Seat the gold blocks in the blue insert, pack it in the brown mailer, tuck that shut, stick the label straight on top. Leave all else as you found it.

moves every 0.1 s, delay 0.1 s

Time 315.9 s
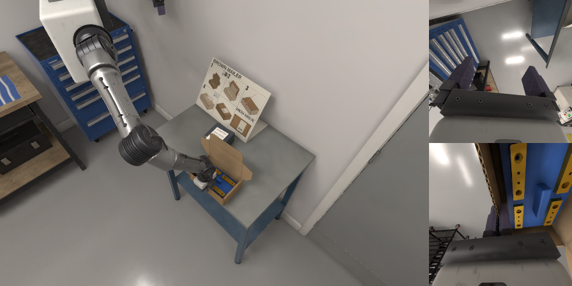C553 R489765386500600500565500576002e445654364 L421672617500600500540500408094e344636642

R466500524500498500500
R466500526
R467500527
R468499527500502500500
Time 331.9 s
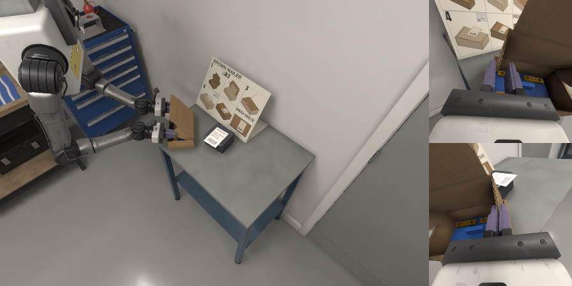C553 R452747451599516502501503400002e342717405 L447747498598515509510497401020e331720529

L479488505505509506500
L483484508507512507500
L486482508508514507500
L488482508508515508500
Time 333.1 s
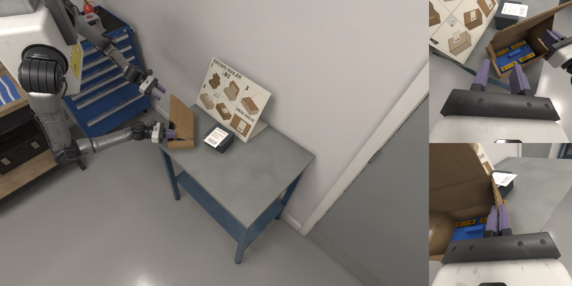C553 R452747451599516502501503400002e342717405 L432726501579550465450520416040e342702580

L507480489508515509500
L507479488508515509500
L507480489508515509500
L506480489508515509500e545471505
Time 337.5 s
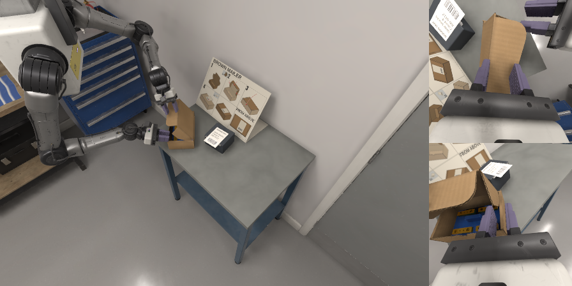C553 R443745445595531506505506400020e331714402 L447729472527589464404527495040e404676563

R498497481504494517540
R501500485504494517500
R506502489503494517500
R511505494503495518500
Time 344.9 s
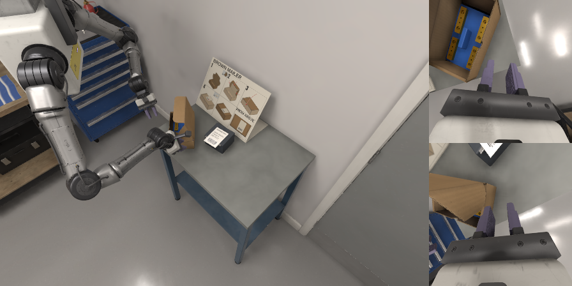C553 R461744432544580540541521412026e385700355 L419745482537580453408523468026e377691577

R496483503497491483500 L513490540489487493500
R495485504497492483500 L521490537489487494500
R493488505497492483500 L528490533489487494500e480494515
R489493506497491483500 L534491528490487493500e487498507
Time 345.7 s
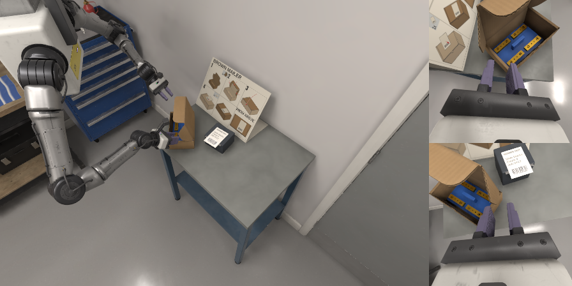C553 R453736436567555550566487426026e372699351 L441737509568555451432522430026e357689590

R498504509499496493500 L523501504496495497500
R502503505500498496500 L513501500498497499500
hold
R499501500
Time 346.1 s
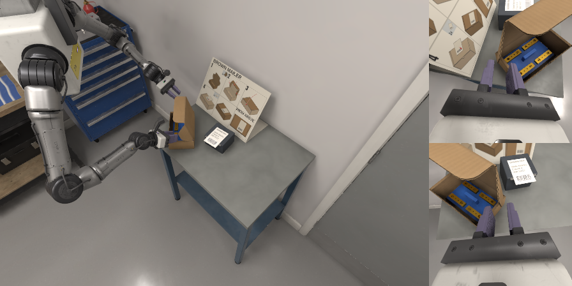C553 R453736439570549553568480429026e368701353 L450736511574549453438520424026e358693587

hold
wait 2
R501500500 L500500499
L501500499
hold
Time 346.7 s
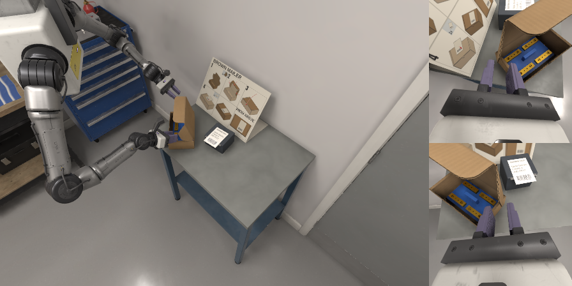C553 R452737439570549553568480429026e367701353 L449737511574549454438520424026e357693586

hold
hold
R503501502500502502500 L504501497500500502500
R506502505501505503500 L509503495500499503500
R510504509502505503500 L513505494499499503500
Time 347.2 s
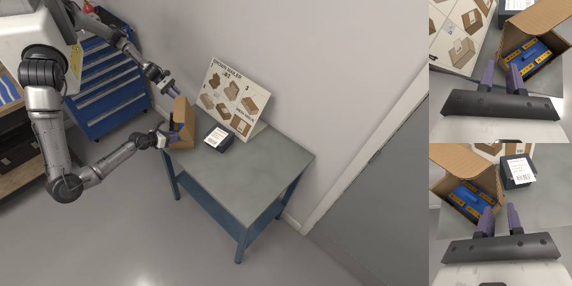C553 R453737439570550552567480428026e368701354 L450737510573550454438519424026e359693586

R511507510501504502500 L512507494
R512508509 L512507493
R511508508 L510507493
R507504505 L505505495
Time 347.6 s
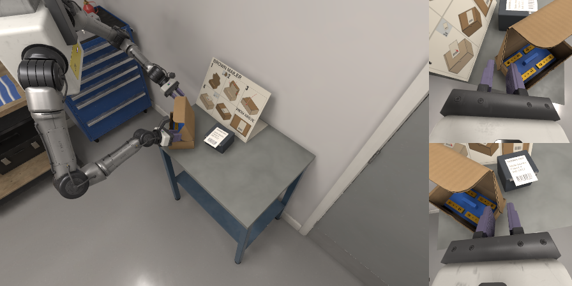C553 R457739443571551548563483424026e370706361 L455739508572552454438517423026e364694583

R502502502
hold
R500500500500500500474 L500500501500500500474
hold
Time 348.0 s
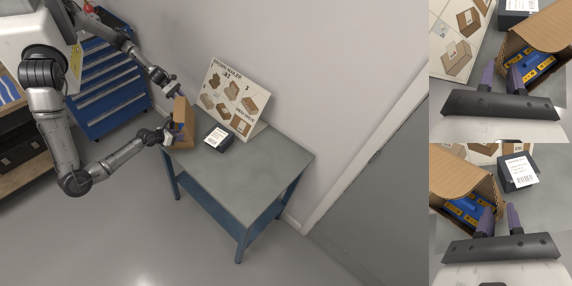C553 R459741444571551548563483424026e371707362 L456741506572552454438517423026e365694581

hold
hold
hold
hold
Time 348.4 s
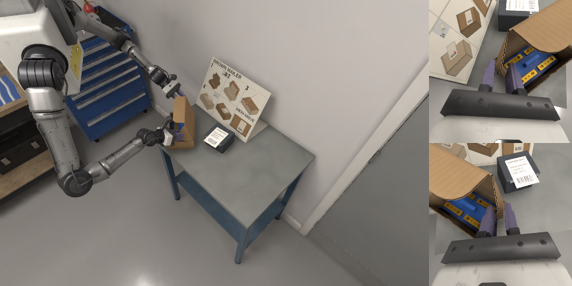C553 R459741444571551548563483424014e371707362 L457741506572552454438517423019e365694581

hold
hold
hold
hold
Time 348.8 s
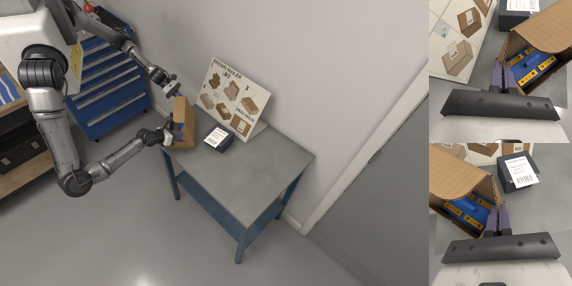C553 R459740444571551548563484424002e371707362 L457741507572552454439518423002e365694581

hold
hold
R499500501
hold
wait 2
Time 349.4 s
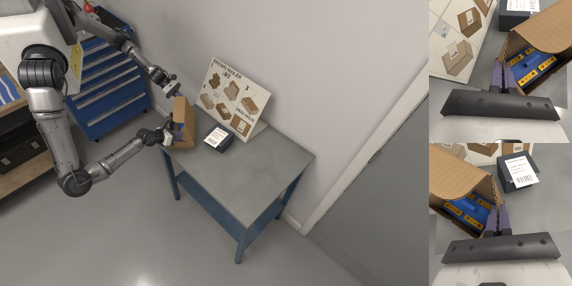C553 R459740444571551548563484424002e371707362 L457741507572552454439518423002e365695581

R501499501501502503500 L501499498499498503500
R502498502501504506500 L502498497499495506500
R502498503502508507500 L503498496498491508500
R501498505502512507500 L502498495497488507500
R499499506503515504500 L499499494497485504500
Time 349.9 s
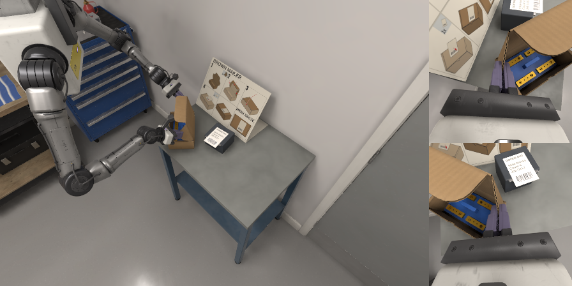C553 R460740445571555544559489420002e371708365 L458740506572556459444512418002e366696579

R498500507503515501500e479516535 L497500493497483502500
R497500506503516500500 L497501492497482501500
R498500506503516500500 L498501492497482500500e485522470
R498500507503516500500 L498500493497483500500
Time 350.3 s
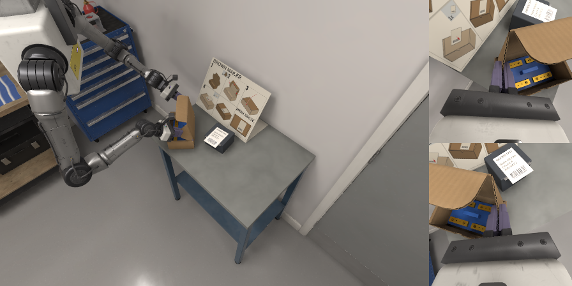C553 R459739447577557529539494408002e362715380 L457740504579557475466506406002e359706568

R498500507503516500500 L499500493497483500500
R498500507503516499500 L499501493497482499500
R498501506503516498500 L498501493497483497500
R496503506503514494500 L496503494497485494500
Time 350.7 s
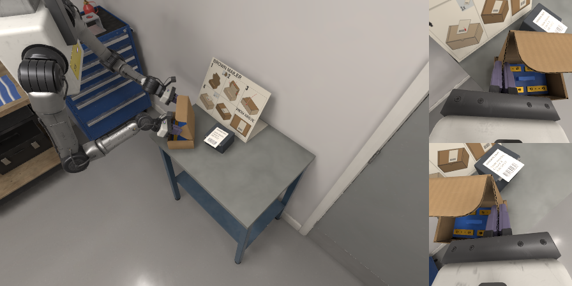C553 R458740449582555512515498401002e352719399 L456740501583556494492502400002e354714554

R494505504503511490500 L494505496498488490500
R491507502502506486500e473493525 L491508497499493485500
R490509500501502483500e473492521 L490509499500497483500
R491509499500501484500e477492519 L491509500500500484500
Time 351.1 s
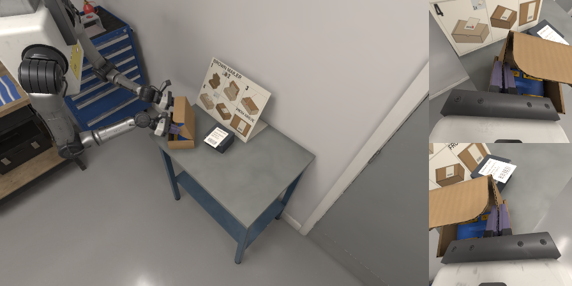C553 R456742451590543500499501400002e342718414 L454742499590544508509499400002e345718541

R492509500500501486500e486494513 L493509501500500485500
R494509501500500488500e494498502 L494509501500500487500
R495509500500500490500e501502490 L495508500500499488500
R496506500500500492500e505503485 L496506499500500491500
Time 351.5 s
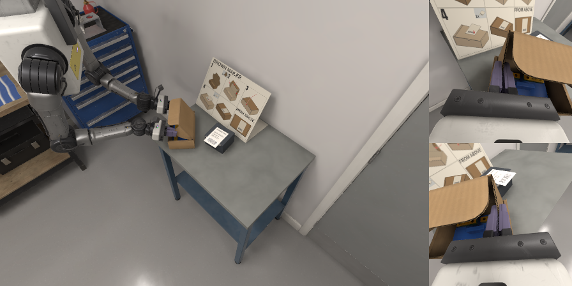C553 R453745451597523500499502400002e335715418 L451746499597523508509497400002e337720537

R498503500e503501492
R500501501500500499500e501500499 L499501500
R500500501e500500501 L499500500500500499500
hold
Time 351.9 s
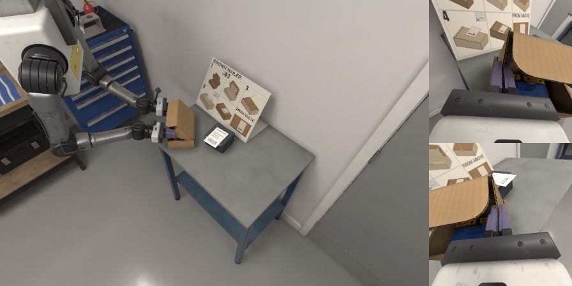C553 R452747451599516500500503400002e337716414 L450747499598516508509497400002e336720536

hold
L500500500500500500518
hold
hold
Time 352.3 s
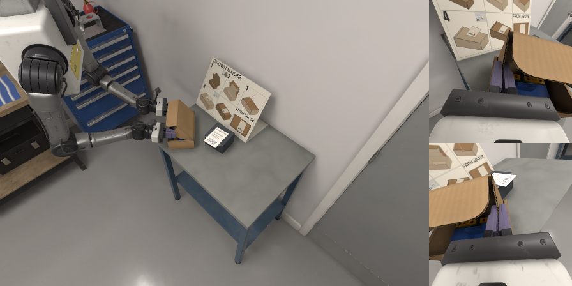C553 R452747451599515500500503400002e337716414 L450747499598515508509497400002e336720536

hold
hold
hold
L497499500
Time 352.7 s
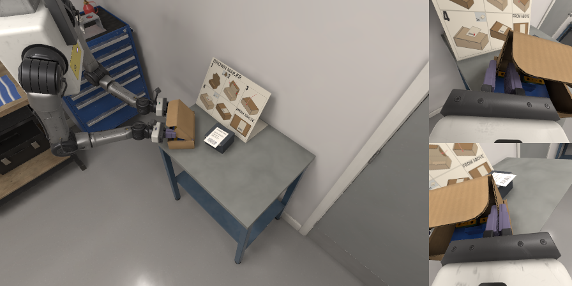C553 R452747451599516500500503400002e337716415 L450747498599515508509497400020e336720536

L487498499
L479497500501502501529
L477495503503507504500
R500500500500500499500 L480491506505512507500
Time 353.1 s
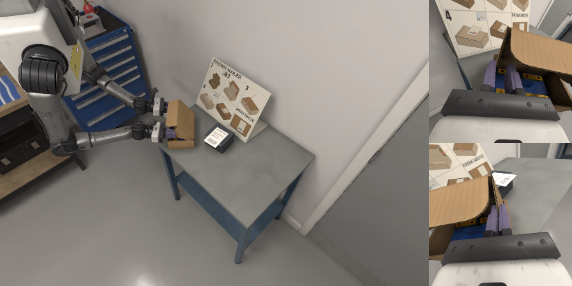C553 R452747451599516500500503400002e337716415 L445747498598516507508497400020e332720537

L483488508506514509500
L485488507507515509500
L486489507507516509500
L487489507507516510500
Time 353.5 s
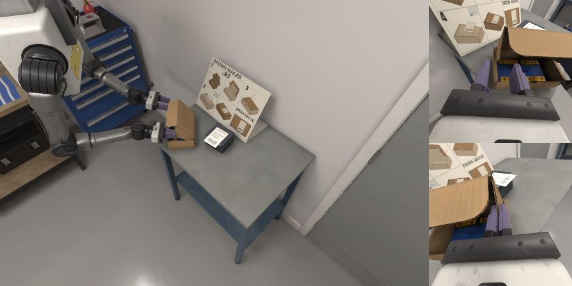C553 R451747451599515500500503400002e337716414 L437742501596528490488505401044e327716553

L489489505507516510500
L492488501506516510500
L496488497506516510500e539472540
L500487494507516510500
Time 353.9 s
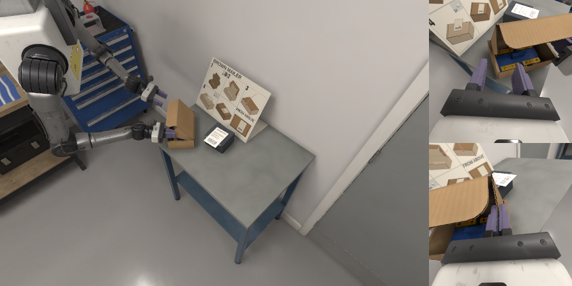C553 R451747451599515500500503400002e337716414 L432737502586543472464511407049e336706574

L504486490507516510500
L506486487507516510500
L507486485507516510500
L508485485507516510500
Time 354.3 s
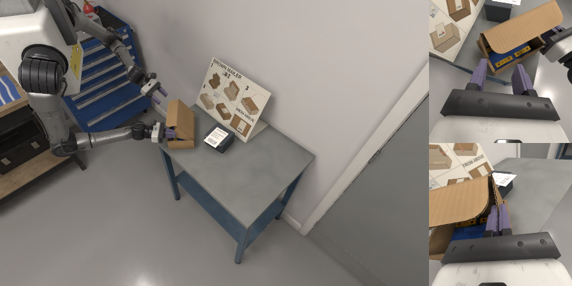C553 R451747451599515500500503400002e337716414 L432732498571558459442513419049e355695585

L509484485506516510500
L509485485506516510500
L509486484507516510500
L509486483507516510500
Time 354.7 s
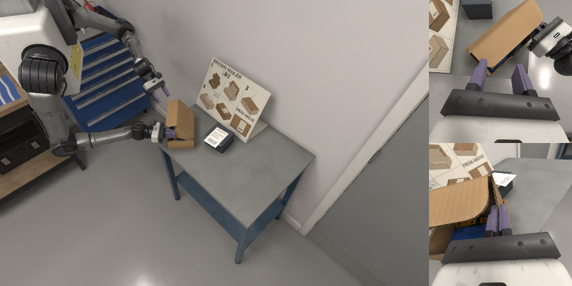C553 R451747451599515500500503400002e337716414 L435726492551571450423510436049e375683587

L509488481507515510500
L510493478507515511500
L513499471507516511500
L515503467507516510500
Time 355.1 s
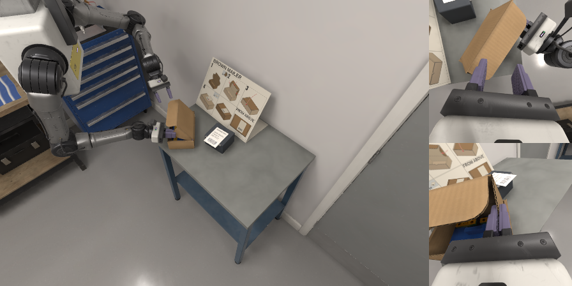C553 R451747451599515500500503400002e337716414 L439721484528582449410503456049e394671581

L515506464506515510500
L516507464506515510500e535489451
L516508463507516510500
L515508465506515509500
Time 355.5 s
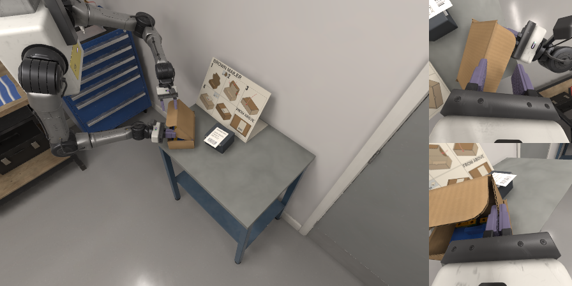C553 R451747451599515500500503400002e337716414 L446724469503589454403492478049e411666563

L511514472505512507500
R500500500500500499518 L508519482503508505500
L504521492
L501517497
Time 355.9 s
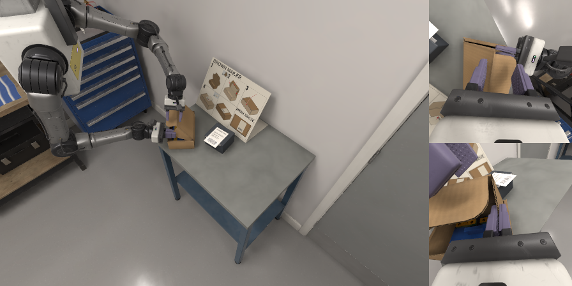C553 R451747451599515501500502400002e337716414 L451729457485591461402482495049e418667543

L500510501
hold
L499502500501500500500
hold
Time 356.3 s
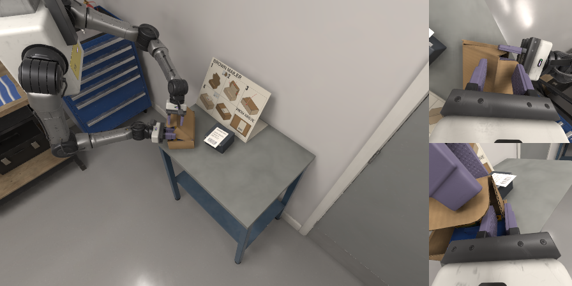C553 R452747451599515500500503400020e337716414 L452733457485591461402482496049e417669541

Re503501495
R500499500e507502488
R499499500e507502484
R490499500e499499487
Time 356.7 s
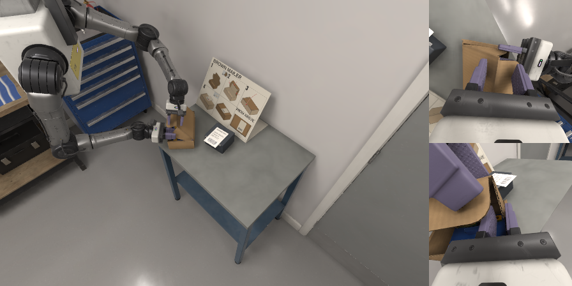C553 R452747451599515500500503400020e338717411 L452734457485591462402482496049e417669541

R482499499501500502500e487496492
R480498492501498507500e475492499
R484496485502497511500e471490503
R490494481503496513500e480492492
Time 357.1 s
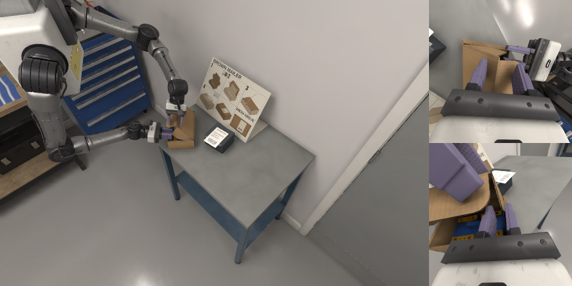C553 R446746450598519502501503400020e334715408 L452734457485591462402482496049e417669541

R494494482503496513500
R497495482503495514500
R498497482503495516500
R501499485504494517540
